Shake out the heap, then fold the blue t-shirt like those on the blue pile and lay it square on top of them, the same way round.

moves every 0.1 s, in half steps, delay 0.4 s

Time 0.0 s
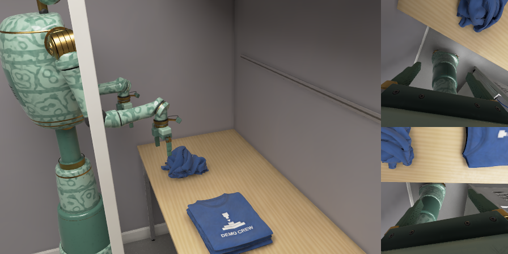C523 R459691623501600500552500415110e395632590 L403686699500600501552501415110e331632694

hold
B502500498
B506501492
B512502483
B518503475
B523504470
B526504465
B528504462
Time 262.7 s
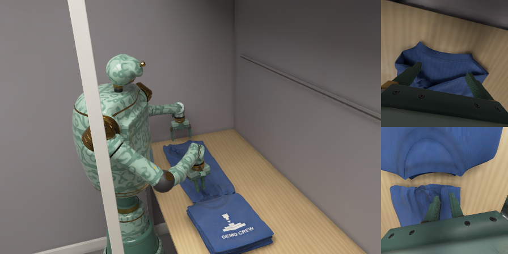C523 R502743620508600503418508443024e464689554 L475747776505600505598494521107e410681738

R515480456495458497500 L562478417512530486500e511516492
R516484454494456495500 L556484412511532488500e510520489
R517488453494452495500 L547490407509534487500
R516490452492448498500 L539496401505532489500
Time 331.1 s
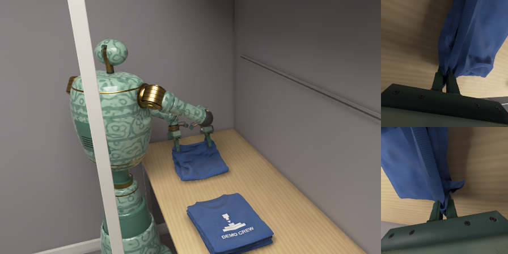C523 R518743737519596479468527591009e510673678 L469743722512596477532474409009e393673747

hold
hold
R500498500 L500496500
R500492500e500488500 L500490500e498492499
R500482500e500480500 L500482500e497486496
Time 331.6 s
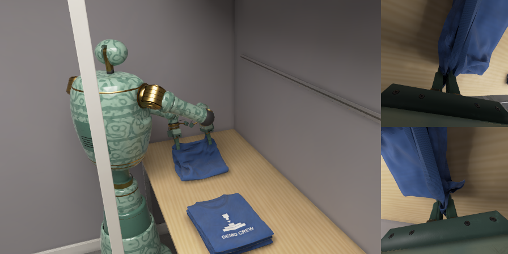C523 R518741736519596478468527591009e511672678 L469741721512596476532474409009e393672747

R500472500e497472501 L498474499e496480491
R498464499e496466500 L498466499e496472491
R498456499e496460498 L498458499e496464491
R498450499e496456498 L500450500e496462494
R500448500e498456499 L500448500e496460496
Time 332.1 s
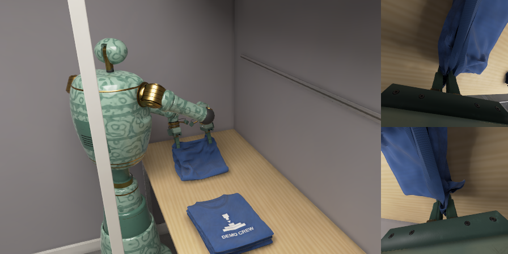C523 R519738736519596478468527591009e511669678 L469738721512596476532474409009e393669746

R500454500e496458500 L498456499e496462494
R500458500e496458500 L498456499e496462494
R498460499e496460500 L498460499e497462492
R498460499e496460500 L498460499e499462493
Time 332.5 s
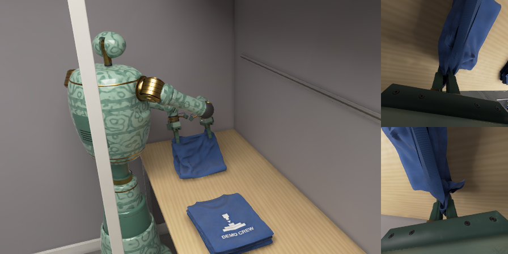C523 R519728736519596478468527591009e510660678 L469727721512596476532474409009e392661745

R500458500e496458500 L501458498e499460493
R500458500e496458500 L501458498e499460493
R498458499e498458499 L500458500e498462495
R498458499e498460499 L498458499e497464496
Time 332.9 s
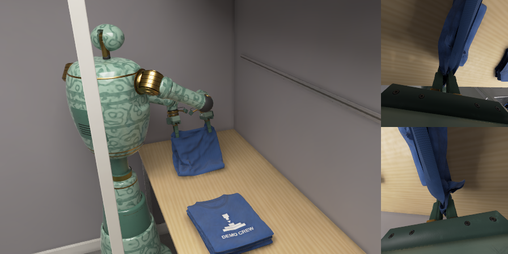C523 R518719736519596478468527591009e509651678 L469719721512596476532474409009e392653744

R500460500e498462499 L498460499e497464496
R500460500e496462498 L500460500e498464495
R498460499e496462498 L500460500e498462495
R498460499e497460501 L499460497e498462495
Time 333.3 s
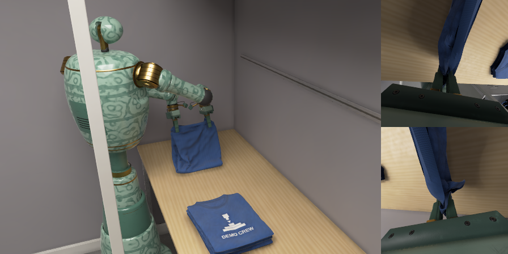C523 R518710736519596478468527591009e509642678 L469710721512596476532474409009e392645742

R498462499e497460501 L499462497e498462495
R500458500e498460499 L498458499e497462496
R500458500e498460499 L500458500e497462496
R498458499e498460499 L500458500e499462497
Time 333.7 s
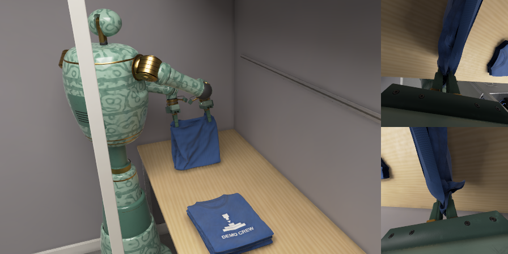C523 R518702736519596478468527591009e508634678 L469701721512596476532474409009e392637741

R498458499e498460499 L500458500e499462497
R500458500e498460499 L498458499e497462496
R500458500e497460501 L498460499498500499500e497462496
R498458499e497458501 L498458499e498462495
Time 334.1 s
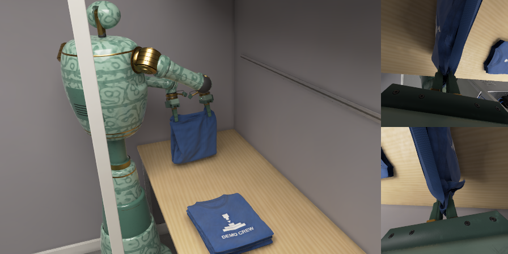C523 R518693736519596478468527591009e508625678 L469693721512596476532474409009e392629740

R498454499e500456500 L498454499e500460496
R500454500e500456500 L498454499e500460496
R500456500e500458500 L500456500e500460496
R498460499e497460501 L500460500e501462494
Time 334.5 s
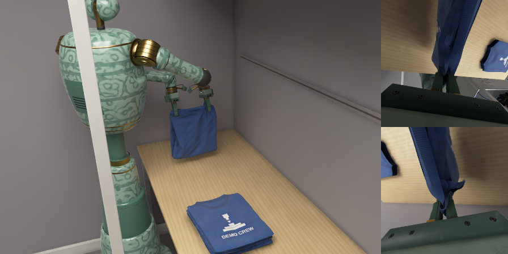C523 R518685736519596478468527591009e508619678 L469685721512596476532473409009e391622740

R498466499e496462500 L498466499e500464491
R500474500e496470500 L498474499e500472491
R500484500e498484499 L498484499e499486493
Le501498498
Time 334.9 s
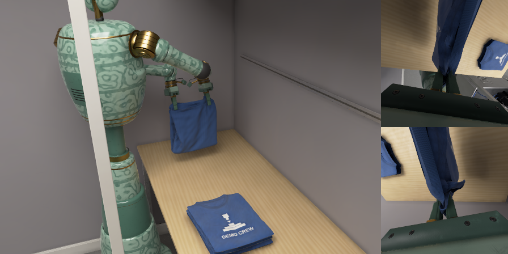C523 R518675736519596478468527591009e507607678 L469675721512596476532473409009e391612738

hold
L500498500
hold
R499496497
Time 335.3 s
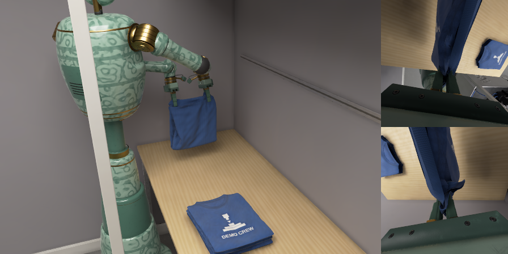C523 R518672736519596478468527591009e506603678 L469671721512596476532473409009e391608737

hold
R498498499
hold
hold
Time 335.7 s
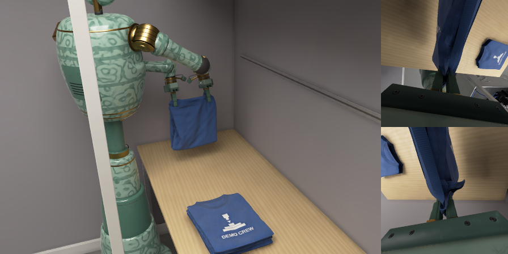C523 R519672736519596478468527591009e507603678 L469671721512596476532473409009e391608737

hold
hold
hold
B500500499
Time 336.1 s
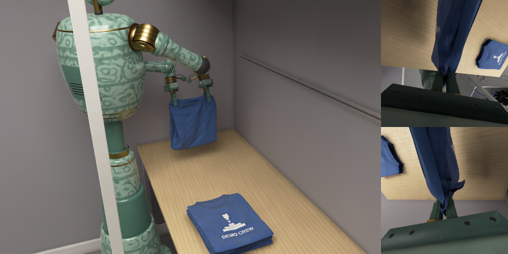C523 R518672736519596478468527591009e507603678 L469671721512596476532473409009e391608737

B500499493
B499497483
B498494472
B497492462
B496491451
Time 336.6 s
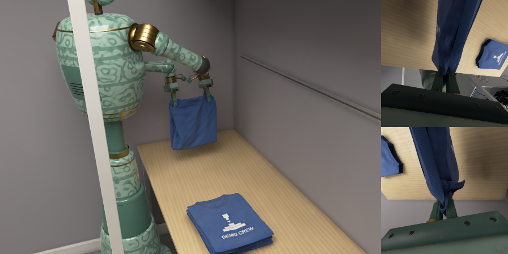C523 R519671735519596478469527591009e507603677 L470671721512596476532473409009e392608737

B495489442
B495487435
B494486429
B494486424
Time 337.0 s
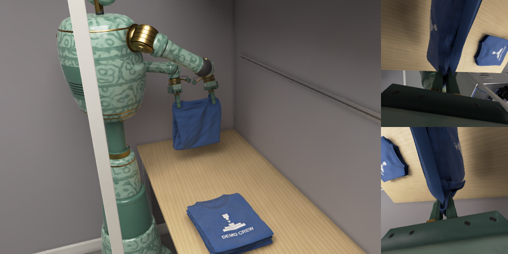C523 R528672718516596476479527594009e509603662 L477671709509596474522473406009e401608734

B494485421
B493485420
B493485421
B494485423
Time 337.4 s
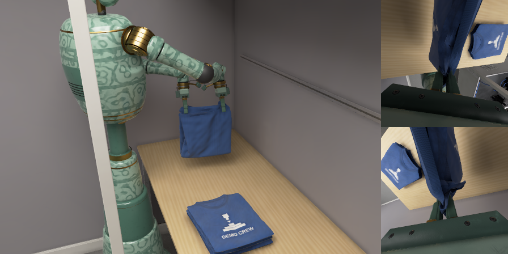C523 R539672684511596473498527596008e509603632 L488671686504596473502473404009e418608726

B494486427
B494487432
B495488440
B496490448
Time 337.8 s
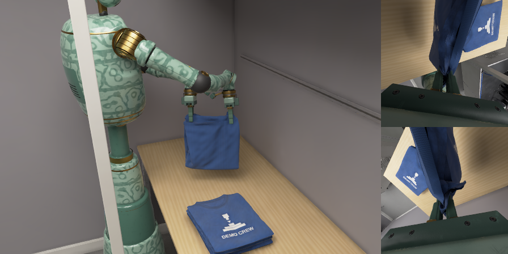C523 R543672648505596472518527595008e504603608 L493671660498596473482473405009e431608716

B497492458
B498494468
B499496480
B499498491
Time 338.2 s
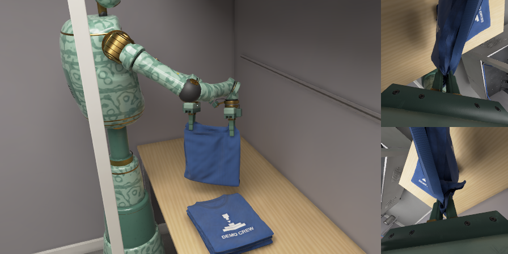C523 R540672615500596471536527589008e493603581 L493671636493596474464473411009e444608702

hold
hold
hold
hold
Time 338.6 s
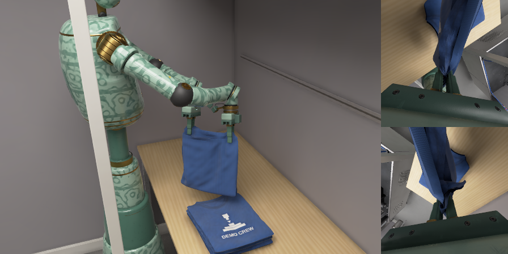C523 R536672600497596472544527586008e485603569 L492671626491596474457473414008e449608694

hold
hold
hold
hold
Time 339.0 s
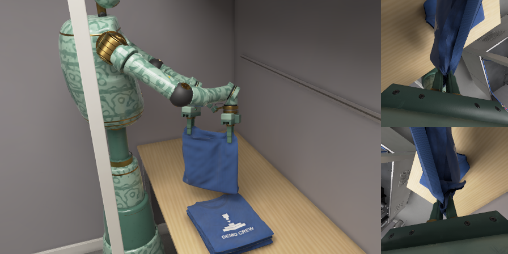C523 R536671601497596471544527586008e485603569 L491671626491596474457473414008e449608694

hold
hold
hold
hold
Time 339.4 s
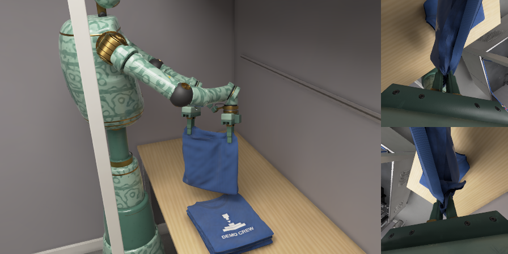C523 R536671601497596471544527586008e485603569 L491671626491596474457473414008e449608694

hold
hold
hold
hold
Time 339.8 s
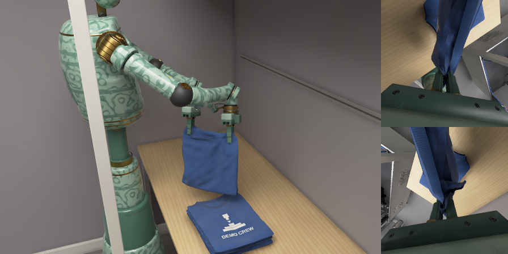C523 R536672601497596471544527586008e485603569 L491671626491596474457473414008e449608694

hold
hold
hold
hold
